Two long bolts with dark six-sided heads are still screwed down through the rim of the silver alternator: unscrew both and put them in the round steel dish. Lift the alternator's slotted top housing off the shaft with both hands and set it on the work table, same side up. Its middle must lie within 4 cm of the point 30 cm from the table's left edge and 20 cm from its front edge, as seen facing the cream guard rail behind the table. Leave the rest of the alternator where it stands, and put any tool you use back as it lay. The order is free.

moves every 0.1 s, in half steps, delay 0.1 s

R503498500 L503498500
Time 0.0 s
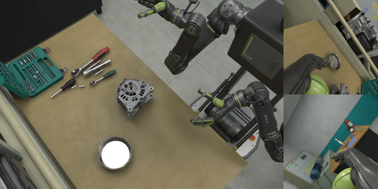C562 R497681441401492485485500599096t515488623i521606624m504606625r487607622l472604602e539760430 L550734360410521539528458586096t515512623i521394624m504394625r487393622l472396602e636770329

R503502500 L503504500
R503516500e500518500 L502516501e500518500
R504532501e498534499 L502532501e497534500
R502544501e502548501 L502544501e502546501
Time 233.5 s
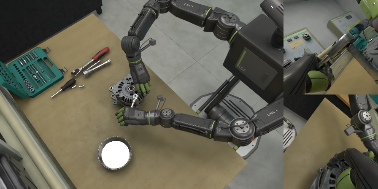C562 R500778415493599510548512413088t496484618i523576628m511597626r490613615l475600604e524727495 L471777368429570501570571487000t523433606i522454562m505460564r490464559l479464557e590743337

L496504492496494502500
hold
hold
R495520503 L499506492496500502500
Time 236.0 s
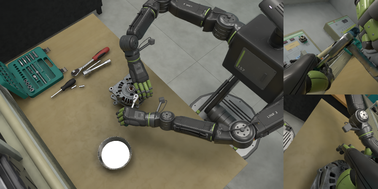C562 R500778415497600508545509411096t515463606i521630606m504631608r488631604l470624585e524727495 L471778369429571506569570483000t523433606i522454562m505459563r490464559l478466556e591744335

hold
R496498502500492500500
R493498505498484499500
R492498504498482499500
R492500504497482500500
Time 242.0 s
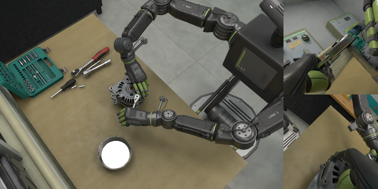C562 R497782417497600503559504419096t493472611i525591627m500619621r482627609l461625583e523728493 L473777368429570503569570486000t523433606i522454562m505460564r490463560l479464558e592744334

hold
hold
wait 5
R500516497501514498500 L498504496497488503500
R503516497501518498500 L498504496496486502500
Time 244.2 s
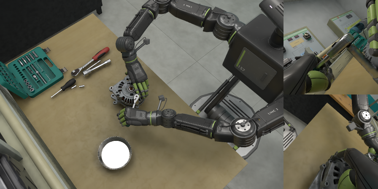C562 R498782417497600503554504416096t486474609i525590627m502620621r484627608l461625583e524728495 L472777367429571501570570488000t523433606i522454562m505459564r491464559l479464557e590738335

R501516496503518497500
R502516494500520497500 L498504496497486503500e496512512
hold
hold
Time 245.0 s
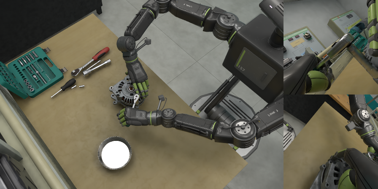C562 R498782417497600503549504413096t482475608i525588628m503619621r486628608l461625583e525728496 L472777367429570500570571489000t523433606i522454562m505459564r491464559l479464557e591743334

R501518496500518497500 L499506494497486503500m500502499r499498499l500498497
Lr499497498l500498496
R499518494501516496500 Lm500503499r498497498l500498494
Lm500502499l501499493
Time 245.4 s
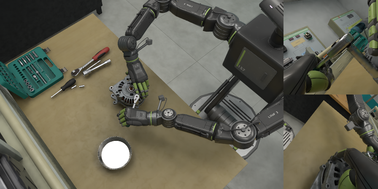C562 R499782417497600503548504413096t481475608i525588628m503619621r486628608l461625583e525728497 L473777367429570500570571490000t523433606i522454562m505461564r490463561l479464558e592744334

Lm500500499r499497496
R501518496501520496500 L497504497497484503500m500499500r500498495e497522516
R502518494501522496500 L497504495497482503500e502538517
hold
R501518496500518497500 Lm500498501r500499498l499499495
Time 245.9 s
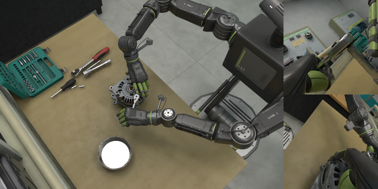C562 R499782417497600503546504411096t480475607i524587628m504619621r486628608l461625583e525728497 L472777367429570499570571490000t523433606i522454562m505461563r490463560l479464558e592748335

Lm500497501r500498497l499499494
Lm500496501r500497497
R499518494501518496500
R498520493499518494500 L498504493496480505500m500499499r499497496l501499493
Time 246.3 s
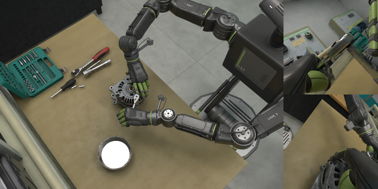C562 R499782417497600503546504411096t479475607i524587628m504619621r486628608l461625583e525728497 L472777367429570499570571490000t523433606i522454562m505458565r491463560l479464558e592748335

L498504493496478505500m500502498
R497522495498518496500
L497506495496480502500
hold
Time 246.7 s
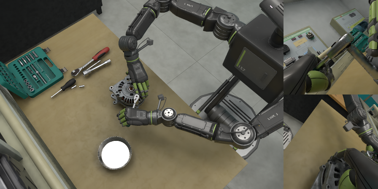C562 R499782417497600502546503411096t479475607i525587628m504619621r487628608l461625583e525728497 L472777367428569497569572491000t523433606i522454562m506459564r490463560l479464558e592748335

R497522495499518494500
hold
R495524493498518493500 L494504495497478503500e498524524
R494526492498520493500 L494502492497474503500e497538532
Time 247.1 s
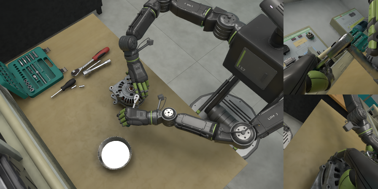C562 R499782417497600502545503411096t479475607i525587628m504619621r487628608l461625583e525728497 L472777367428569496569572491000t523433606i522454562m506459564r490463560l479464558e592749335

L495504491e497532529
Lm500501500r500498497l499499494
R496526492498518493500 L494504492r500498496
Lr500498495
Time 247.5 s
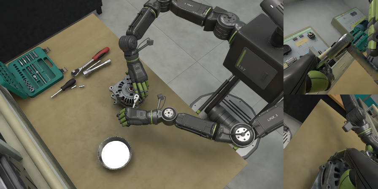C562 R499782417497600502545503411096t478475606i525586628m505619622r487628608l461625583e525728497 L472777366428569495569572492000t523433606i522454562m506460564r491463561l479463559e593752336

L494504492497478500500r499498494l500499493
R496526492498520493500 L495504491496474502500m499499499
R496526492498522493500 L493504489496472502500m499498499r498499494l501499493
R496526492498522493500
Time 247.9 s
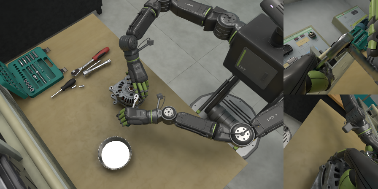C562 R499782417497600502544503410096t477476606i525586628m505619622r487628608l461625583e525728498 L472777366428569492569572493000t523433606i522454562m505460564r490463560l479463560e593753337

L495506491m501500500r500498498l499500493
Lr500496498
Lm502500499l500500493
R495526491498520493500 L495504491r500497497l500499493
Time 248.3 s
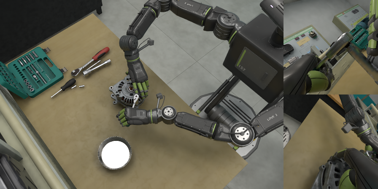C562 R499782416497600501543503410096t477476606i525586628m506619622r487628608l461625583e526728498 L472777365428569491569572494000t523433606i522454562m506460565r490463561l479463561e593753337

R495526491498522493500 L496504489499474502500m500499498
R498526490498524493500 L497504487497472503500m499499498r500498495
L496504489
hold
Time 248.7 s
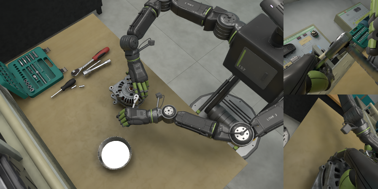C562 R499782416497600501541502409096t475476605i525586628m506618622r488628608l461625583e526728498 L472777365427568489569573495000t523433606i522454562m506460564r491464561l479462561e593753337

Lm499500500r499498497
Lr498498496
L495506491497476500500m499499500
R496526489498522493500 L494506488497472500500r498498495
R496526489498524493500 L496506486497472500500m499498499r498498495
L494506488499472502500m500498498
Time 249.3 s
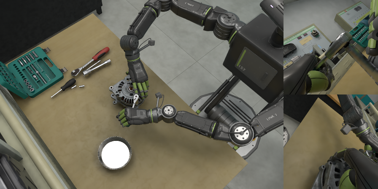C562 R499782416497600501540502409096t475476605i525585628m506618622r488628608l461625583e526728499 L472777365428568487569572496000t523433606i522454562m505460565r490464560l479462561e593753338

R495526491499522492500
hold
Lm501500499r501497500
Lr502495500
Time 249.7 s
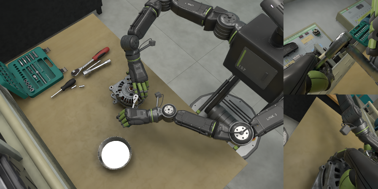C562 R499782416497600501539502408096t475476605i525585628m506618622r488628607l461625583e526728499 L472777364428568486569573498000t523433606i522454562m505460564r490464559l479462562e593753338

R495526491 L495506491r502495501
R498526490498524493500 L497506487497474500500m501499498
R499524489496526492500 L501506483497472500500m500499498
Lm499499497r499496499
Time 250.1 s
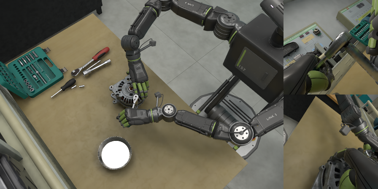C562 R499782416497600501537502407096t475476605i525585628m506618622r488628608l461625583e526728499 L473777363428568484569573499000t524433606i522454562m506460564r492463560l480462562e593754338

R496524492498522493500 L499504489499476502500
hold
hold
R498524490498526493500 L496506486497474500500
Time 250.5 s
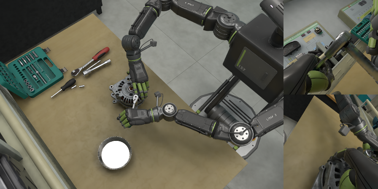C562 R500782416497600501536502407096t475476605i525585628m506618622r488628607l461625583e527728499 L473777363428568482569573501000t524433606i522454562m505460564r491464560l480462562e593754338

R500524487498530493500 L495506483496470502500
L496504486496472502500m500499500r499498498
Lm500499501r498497496
R495522493496518492500 Lr498498496
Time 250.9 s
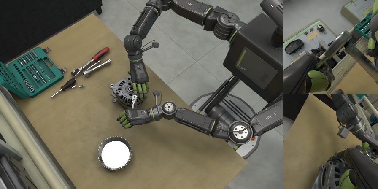C562 R500782415497600502530502405096t476476605i525586628m506618622r487628608l462625583e527728500 L473777362430567477568573504000t524433606i522454562m505460565r490464559l479462562e592754340

hold
L496506492m500498499r499497498
Lm500498498r500496499
hold
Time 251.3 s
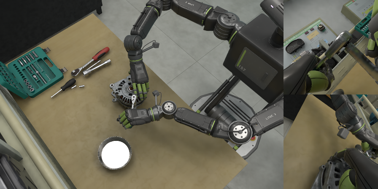C562 R500782415497600502529502404096t477476606i525586628m505618622r486628608l462625583e527728500 L473777361430567477568573505000t524433606i522454562m505460565r490464559l479463562e592754340

hold
Lm500500499r500497499
Lr500496499
Lm500500498
Lm500500497r500496500
R495524496496518492500
R497522495498522493500 L496506492497482500500m500499497r499495500
R498522493498524493500 L496506489
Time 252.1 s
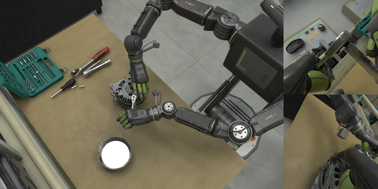C562 R501782414497600502527503404096t477476606i525586628m505619622r486628608l462625583e527728500 L473777361430567476568573506000t524433606i522454562m506461563r491464560l479463562e592754340

R498522493496524492500 L496506489497480500500
R498520493496522492500 L498506490
hold
L498506493496486502500
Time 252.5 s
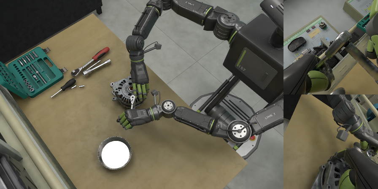C562 R501782414498600503523503403096t478475606i525586628m505619622r486628608l462625583e527728501 L473777360431568474568573508000t524433606i522454562m506460563r490464560l479463562e592755341

R496522499497516495500
hold
hold
R497520497496518492500 L496506492497486500500
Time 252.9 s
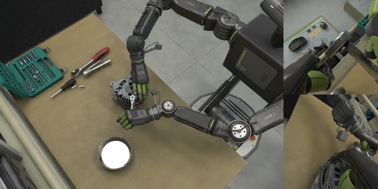C562 R501782414497600503522503403096t478476606i525587628m504619622r485628608l462625583e528728501 L473777360431567473568573509000t524433606i522454562m506460563r490464560l479463562e592755341

R498520496498522493500 L496506492497484500500
R499518494498524493500 L496506492496484502500
R498518496497522495500 L498506493496484502500
R498518499497520495500
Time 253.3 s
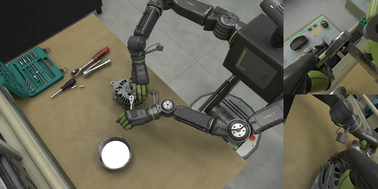C562 R502782413497600503516504401096t480475607i524587628m503619622r484628608l462625583e528728501 L473777360432567471567573512000t524433606i522454562m506460563r490464560l479463561e591755343

hold
hold
Lm500499501r500498498
Lm500498502r500497497
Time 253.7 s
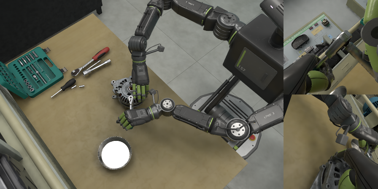C562 R502782412497600504514504401096t481475608i524588628m503619622r484628608l462625583e528728501 L473777359432567470567573513000t524433606i522454562m506460564r490464560l479463561e591755343

Lm500497502
Lr500496499
R496516505495508493500 L500504497494496501500m499498498r500495500
R498510506495506493500 L498504499494498501500m499500496r499495501
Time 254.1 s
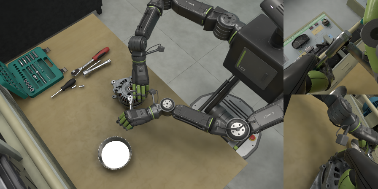C562 R502782412498600503515504401096t482475608i524588628m502619622r483628608l462625583e528728501 L473777360432568470567573513000t524433606i522454562m505458566r491465559l479463561e591755343

R496506507497504495500 L499506502496500502500
R496500507497502495500 L499504502496502502500m501502498r499497499
R498500509 L502504501m501502497r500496499
R499502507t510527513i500492500 L503504500494498501500m502502497
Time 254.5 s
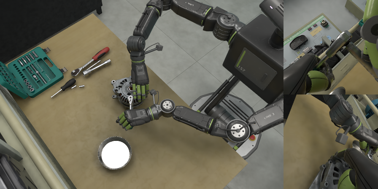C562 R501781413499600504519504402096t487476611i524590627m501619622r481627608l462625583e527728501 L473777360432568473568573511000t524433606i522454562m506461564r490465559l479464560e591755343

Rm495490502 Lr500495500l501499493
Rt509526512m495489502 Lm500499498r500495501
Rt513514510i500503500m498499500r499493504 Lm499497499
Rt516493501i499504500m501513494r499510493
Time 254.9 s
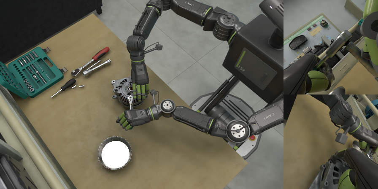C562 R501781413499600504519504402096t487477612i524591627m501620621r482628608l462625583e528728501 L473777360432568473568573511000t524433606i522454562m506461563r491465560l479464560e591755342

Rt516494502i498504500m501515493r499512490 L502502501
Rt515495502i498503500m500515492r498512489 Lm499498502r499497497
Rt512498501i497503499m500508496r499506495 Lm499497502r498498495
R504502498t515498501i497504499m499500501r500499503 Lm498496502r498499493l501499493
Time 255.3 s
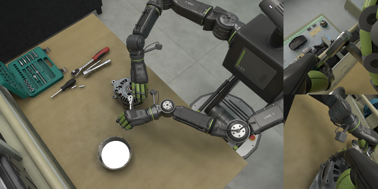C562 R501781414500600503516503401096t499472613i524598627m502637613r480641597l462625583e528728502 L473777360432568473568572510000t524433606i522454562m505460565r490464561l479464560e591755342

Rt516497500m499496503r500495506 L502502501m499497500
Lm500499498r499498494l502498494
R503500497 Lm501501496
hold
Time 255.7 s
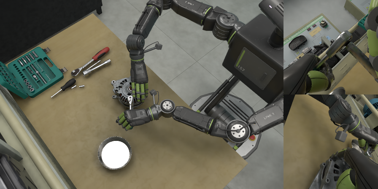C562 R501781414500600503516503401096t507468612i524602626m501634616r480636603l462625583e528728502 L473777360432568473568573510000t524433606i522454562m505458565r490466559l479465559e592755342

hold
Lm501503498r501495501
R504502495 Lm501504497r501494502l502498494
Re503516503 Lr501494502e494502513
Lm500501497r500495501l502498493
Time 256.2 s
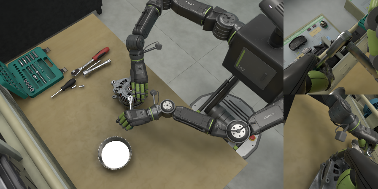C562 R501781414500600503516503401096t508469612i524602626m501634616r480636603l462625583e528729502 L473777360432568473568573510000t524433606i522454562m506462563r491464562l480465560e592755342

Re503522503 L502502501m500498499r499497498e493502515
Rt504501502i501495501m500499501e503524503 Lm499495500r497498495e494500513
R505502497t504503503e503524500
Rt505504504i501494501e505520504 Lm499498502r499499494
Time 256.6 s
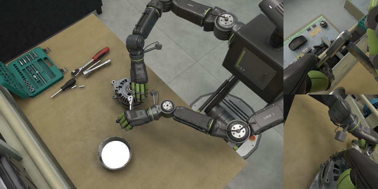C562 R501781414500600503516503401096t507469613i525600626m501633616r480636603l462625583e528734502 L473777360432568473568573510000t524433606i522454562m506461563r490463563l480465560e591754341

Rt505505504i499493502e503522500 Lm500498501r500499492
R507502495498502499500t505505504i498493502e503524500 Lm500498500
R507504495t505505503i496493501e504528501 Lm500498499r500499492
Re504530498 Lm500499497l503498493
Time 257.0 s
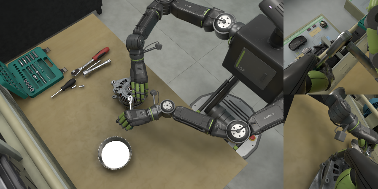C562 R501781414500600503516503401096t506470613i526598627m501633617r480636603l462625583e529739501 L473777360431568474568573510000t524433606i522454562m505459565r491465561l480465559e591754341

Rt509499501i497504499e506532499 Lm500500496
Rt504500501i497503499e504534495
Rt504501501e505538494
Ri497499500e506542492 Lm500501500r499496500
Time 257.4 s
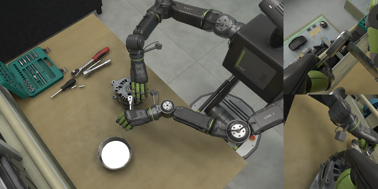C562 R501781414500600503517503401096t505470613i524600626m501633617r480636603l461625583e529746500 L473777360431568474568573510000t524433606i522454562m505459564r491465559l480466559e592754341

Rt504502501i497497500e506546487 Lr498495501
Rt504502502i498495501e507552482 Lm500501499r498494502
R505504494e508548484 Lm500500498
Re506528492 Lm500500497r499496498l503498493
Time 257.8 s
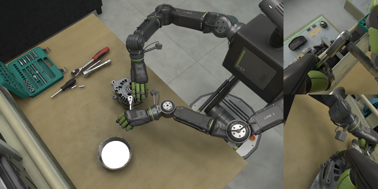C562 R501781414500600503516503401096t504470612i523599626m501633617r480636603l462625583e530755496 L473777360431568474568573510000t524433606i522454562m505460565r490463563l480466559e592754341

Lm500499497r500498495
hold
hold
R504500495490502497500 Lm500499500r500498495
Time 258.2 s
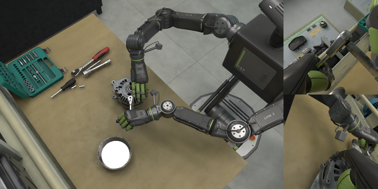C562 R501781414499600503516503401096t504470612i523599626m501633617r480636603l461625583e530756496 L473777360431568474568573510000t524433606i522454562m505460564r490464562l480466559e592754341

R504494495483502496500 L503502503m500498500r500499493
R504490495474502494500 Lr500499492
R504486495468502495500 Lm500498499r500499492
R504484498464504494500 L503502503496496502500m500498498r500499492
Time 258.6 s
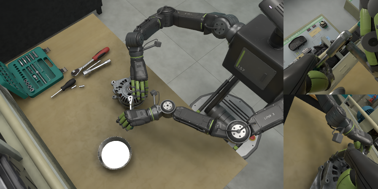C562 R501778414502599487516487402096t504470613i523596627m501633617r480636603l462625583e533756500 L473777360431568474568573510000t524433606i522454562m506459565r491465560l480466558e592754341

R504484498461502494500t505500501i502502500 Lm500499497
R504484501459502493500t504500501
R505484504459502493500t504501501i502502500 L503502503
R504488501468502495500
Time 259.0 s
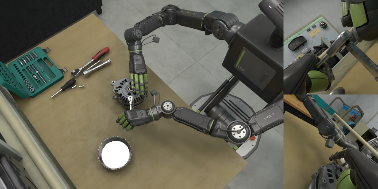C562 R501774414506592461514460409096t503470613i524599626m501633617r480636603l462625583e540762505 L473777360431568474568573509000t524433606i522454562m506459564r491466559l480466558e592755341

L503502503494496501500m500502499r499495501
R507502495494500498500t504501502 Lr498495502
R507502495t504502502 L503502503m499503499r498494502
Rt504503503 Lm499501498r498495501l503498493
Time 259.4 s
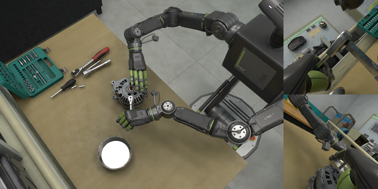C562 R501773414507589455514455412096t503470613i524598627m501633617r480636603l462625583e542764505 L473777360431568474568572509000t524433606i522454562m505461565r490464563l480466558e592754340

R501498498500500500500t505504503 L503498500500500500500r499496498
Lm500497498r500498495
Rt505504503
L503496500
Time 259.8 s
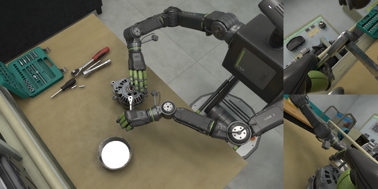C562 R500773414507589456514455412096t505472614i524598627m501633617r480636603l462625583e541763505 L473777360431568476569572509000t524433606i522454562m505461564r490464562l480466558e592754340

Rt504503503 Lm501498500r501498494
Rt504502502i497507498 Lm501497500r501499492
Rt504501501i497503499 Lm501496500
Rt504499499i498485502 Lr500499492
Rt504499500i501484503 Lm500498498
